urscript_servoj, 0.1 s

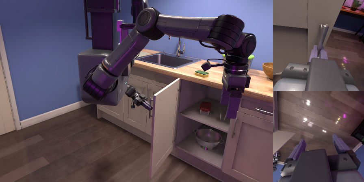R joints 144 -4 135 71 77 62 -142, 541 -373 1122, 0 0 -100, 0 -100 0, 94. L joints 24 95 -126 129 62 19 42, 209 336 744, 81 -48 -35, -51 -86 0, 12. Torso joints 427. Base. Camera 354 -1073 1433, -16 92 -37, 98 18 2
servoj([2.5049, -0.0679, 2.3642, 1.2423, 1.3439, 1.0835, -2.4716]) # right
rq_move(0) # right
servoj([0.4176, 1.6624, -2.1933, 2.2497, 1.0820, 0.3323, 0.7267]) # left
rq_move(223) # left
set_torso([0.427])
set_base([0.000, 0.000, 0.0000])

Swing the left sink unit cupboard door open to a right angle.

servoj([2.5040, -0.0705, 2.3592, 1.2457, 1.3433, 1.0808, -2.4762]) # right
servoj([0.3639, 1.7093, -2.2228, 2.1776, 1.0929, 0.5021, 0.7444]) # left
rq_move(254) # left
set_base([0.000, 0.000, 0.0002])
